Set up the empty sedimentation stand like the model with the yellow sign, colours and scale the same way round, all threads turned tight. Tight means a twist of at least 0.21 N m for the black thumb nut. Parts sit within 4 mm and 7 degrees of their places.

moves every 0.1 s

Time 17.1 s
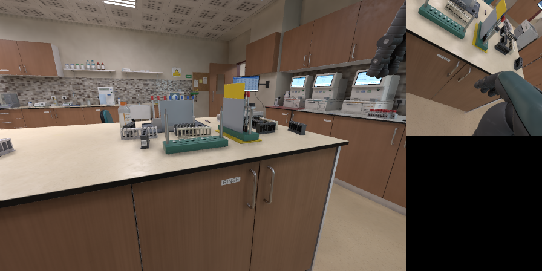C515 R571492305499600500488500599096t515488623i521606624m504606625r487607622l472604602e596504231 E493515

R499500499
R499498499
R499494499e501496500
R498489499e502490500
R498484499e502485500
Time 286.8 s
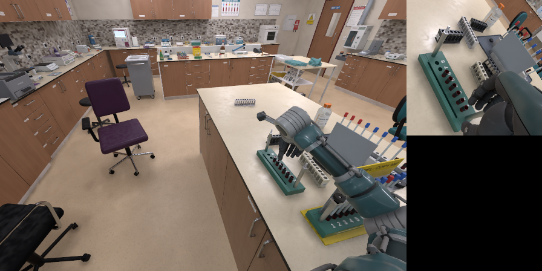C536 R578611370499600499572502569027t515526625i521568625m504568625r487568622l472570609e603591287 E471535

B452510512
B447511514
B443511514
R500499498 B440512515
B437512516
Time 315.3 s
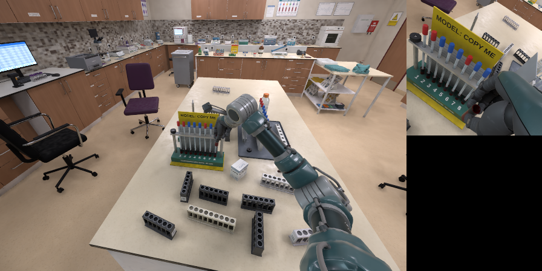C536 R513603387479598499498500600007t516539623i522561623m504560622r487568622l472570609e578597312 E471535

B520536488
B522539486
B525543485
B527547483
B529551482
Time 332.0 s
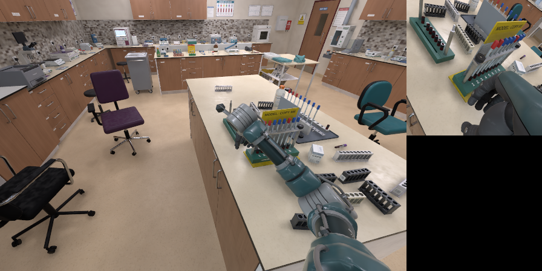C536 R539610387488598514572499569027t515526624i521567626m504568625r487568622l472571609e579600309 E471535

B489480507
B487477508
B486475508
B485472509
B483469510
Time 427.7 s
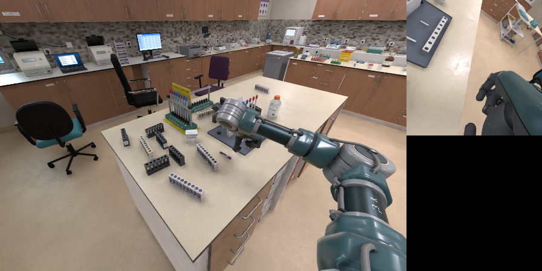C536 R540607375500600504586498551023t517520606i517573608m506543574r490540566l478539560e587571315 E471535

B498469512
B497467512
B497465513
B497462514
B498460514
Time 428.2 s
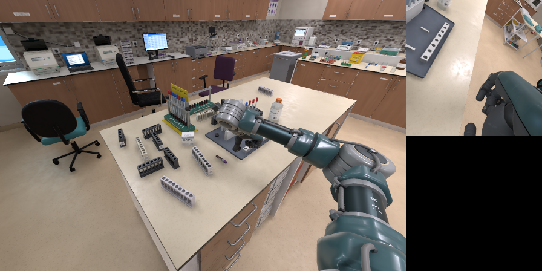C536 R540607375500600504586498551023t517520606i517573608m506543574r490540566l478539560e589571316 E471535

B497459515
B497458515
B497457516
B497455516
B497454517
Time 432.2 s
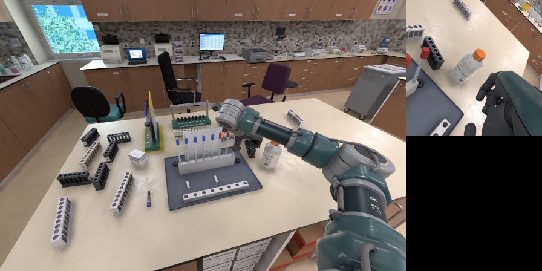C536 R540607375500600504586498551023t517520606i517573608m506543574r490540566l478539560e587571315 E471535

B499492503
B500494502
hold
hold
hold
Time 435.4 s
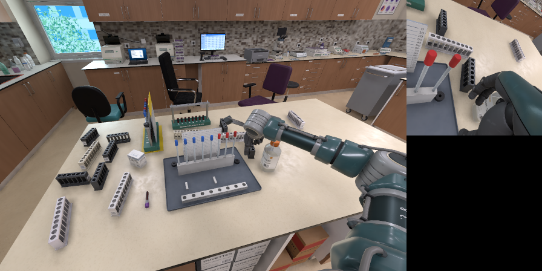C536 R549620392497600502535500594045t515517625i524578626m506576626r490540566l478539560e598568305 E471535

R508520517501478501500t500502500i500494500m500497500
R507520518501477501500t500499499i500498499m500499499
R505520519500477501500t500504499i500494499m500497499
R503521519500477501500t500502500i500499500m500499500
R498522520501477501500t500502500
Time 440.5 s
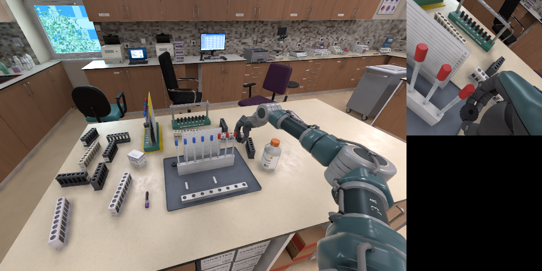C536 R545620412494600498459500591019t515528624i524563626m506560625r490542556l478542551e588572314 E471535

R499445498
R499446498
R499446498
R499446498
R499445497e490482510
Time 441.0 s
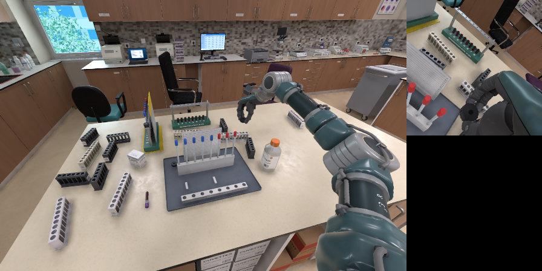C536 R545591412494600498460500591019t515528624i524563626m506560625r490543556l478542551e586565316 E471535

R499451497
R499460497
R499474498
hold
R499497498
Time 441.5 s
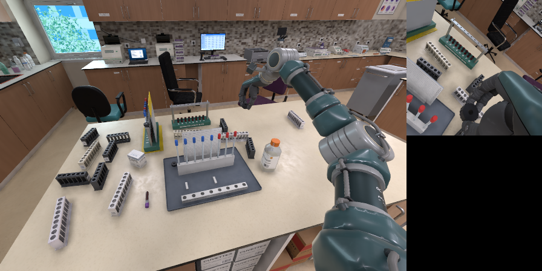C536 R545576412495600498460500591019t515528624i524563626m506560625r490543556l478542551e583559319 E471535

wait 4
R499500498
hold
hold
hold
B500501499
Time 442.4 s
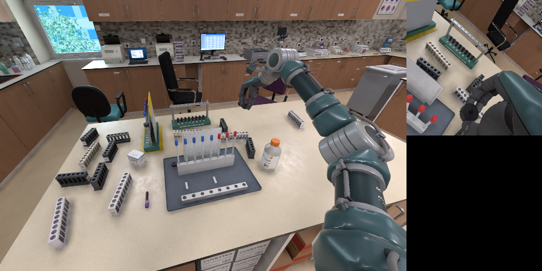C536 R545576412495600498460500591019t515528624i524563626m506560625r490543556l478542551e582559319 E471535

B500505498
B500510496
Ri498490497m501497499 B501516493
B501522490
B501527488
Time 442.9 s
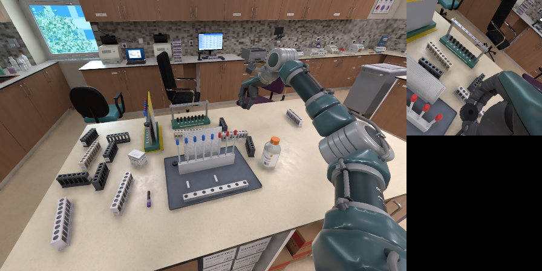C536 R545576412495600498460500591019t515528624i524563626m506560625r490543556l478542551e581559317 E471535

B501532486
B502537484
B502541482
B502546480
B502550478
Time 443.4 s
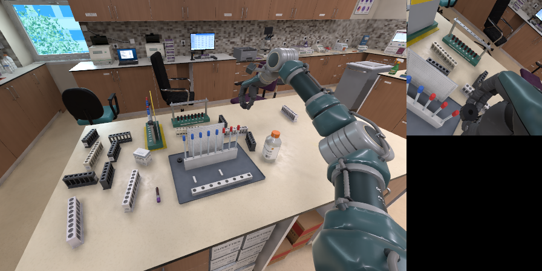C536 R545576412495600498460500591019t515528624i524563626m507561625r490543556l478542551e582559318 E471535

B503554476
B503557474
B504561473
B504564471
B504567470
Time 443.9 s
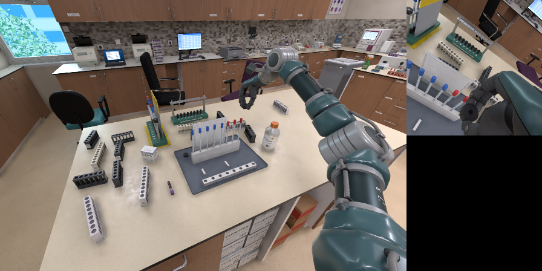C536 R545576412495600498460500591019t515528624i524563626m507561625r490543556l478542551e582559319 E471535

B504570469
B504572469
B504573468
B504574467
B505575466
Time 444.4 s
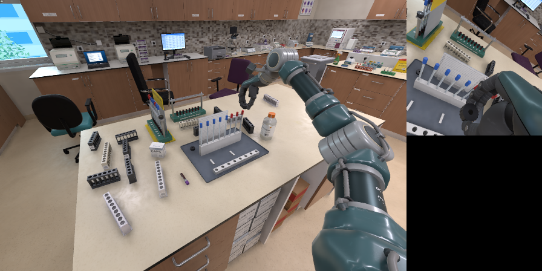C536 R545576412495600498460500591019t515528624i524563626m507561625r490543556l478542551e582559319 E471535

B505575466
Rm499498499 B505575466
B504575467
B504575467
B504574468
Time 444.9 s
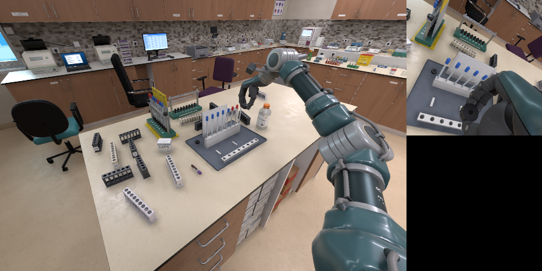C536 R545576412495600498460500591019t515528624i523563626m506561625r490543556l478542551e582559319 E471535

B505572468
B505570469
B504567470
B503565471
B503562472
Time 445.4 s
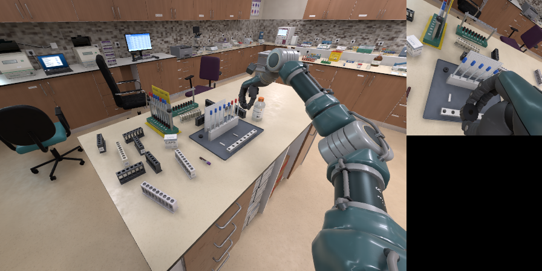C536 R545576412495600498459500591019t515528624i523563626m506561625r490543556l478542551e583559319 E471535

B503559473
B503555475
B503551477
B503547479
B502543481
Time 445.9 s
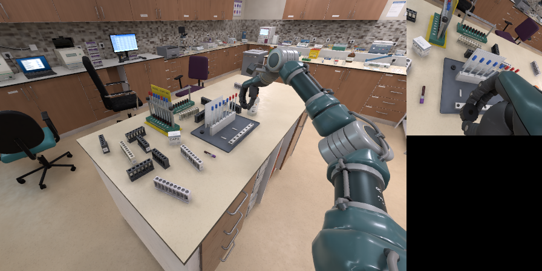C536 R546576412495600498460500591019t515528624i523563626m506561625r490543556l478542551e583559319 E471535

B501538484
B501533486
B501528488
B501523489
B501517492
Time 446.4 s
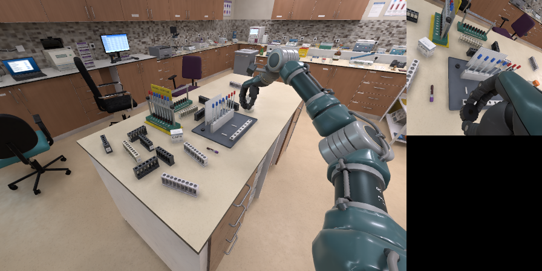C536 R546576412495600498460500591019t515528624i523563626m506561625r490543556l478542551e583559319 E471535

B501512494
B500507497
B500503499
B503503498
Rm501498500 B508506496
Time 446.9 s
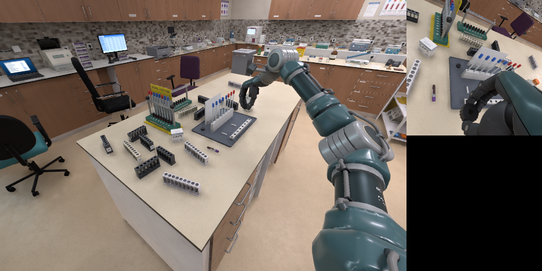C536 R545576412495600498460500591019t515528624i523563626m506561625r490543556l478542551e582559319 E471535

B513511493
B517516491
B521520488
B525523485
B528525483
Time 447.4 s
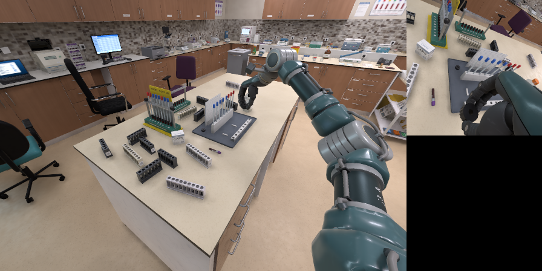C536 R545576412495600498459500591019t515528624i523563626m507561625r490543556l478542551e582559319 E471535

B532528481
B536532480
B539535477
B542537476
B545540474
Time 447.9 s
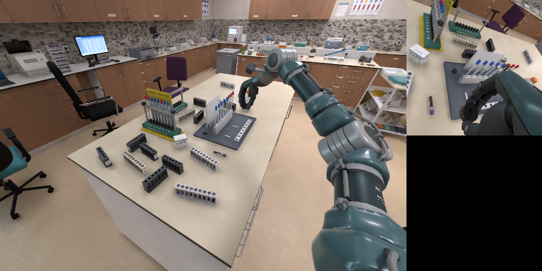C536 R545576412495600498460500591019t515528624i523563626m507561625r490543556l478542551e582559319 E471535

B548542473
B550544471
B552545470
B554547469
B555548469
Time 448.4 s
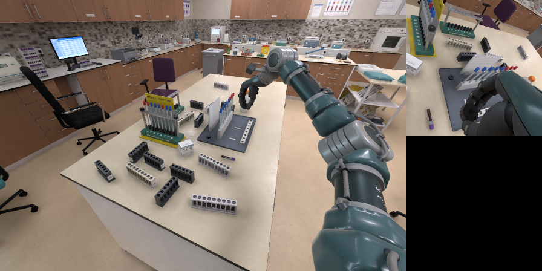C536 R545576412495600498460500591019t515528624i523563626m507561625r490543556l478542551e582559319 E471535

B556548468
B556549468
B557549467
B557549467
B556549468
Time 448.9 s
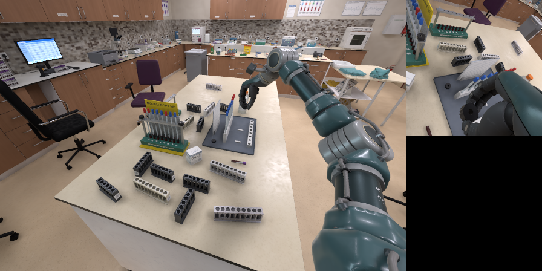C536 R545576412495600498460500591019t515528624i523563626m507561625r490543556l478542551e582559319 E471535

B555549469
B554547469
B553546469
B551544470
B549543472
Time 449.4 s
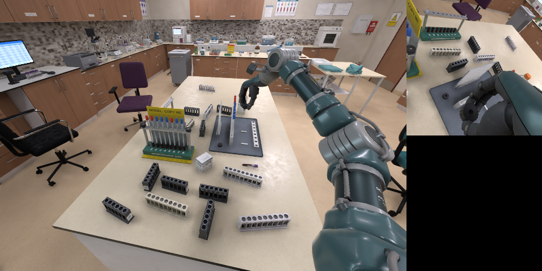C536 R546576412495600498460500591019t515528624i523563626m507561625r490543556l478542551e583559319 E471535

B546540474
B543538475
B540536476
B537533478
Rt503513496m499498499 B534530481
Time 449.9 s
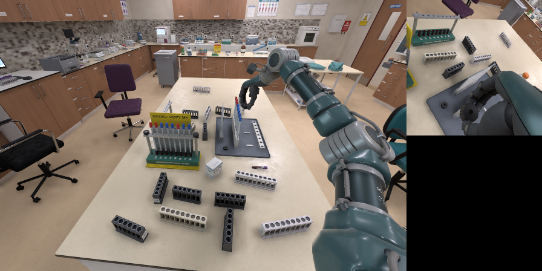C536 R546576412495600498460500591019t515528624i523563626m507561625r490543556l478542551e583559318 E471535

B530527483
B526524485
B522520487
B518516489
B514513492
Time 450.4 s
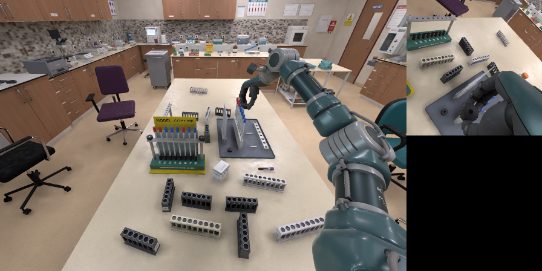C536 R546576412495600498460500591019t516529624i523564626m506561625r490543556l478542551e583559318 E471535

B510509494
B505505497
B502502498
B501504498
B502510495
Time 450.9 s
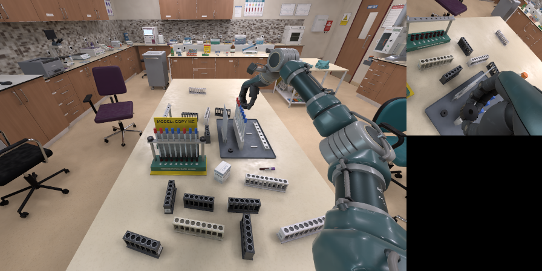C536 R546576412495600498460500591019t516529624i523564626m506561625r490543556l478542551e582559318 E471535

B503517493
B505523490
B506529488
B507534485
B508538482
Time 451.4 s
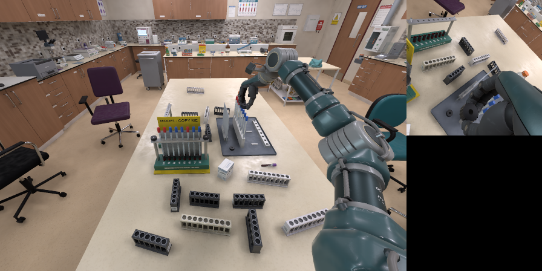C536 R545576412495600498459500591019t516529624i523564626m506561625r490543556l478542551e582559318 E471535

Rt501512497 B509543480
B510548478
B511552476
B512556474
B513560473
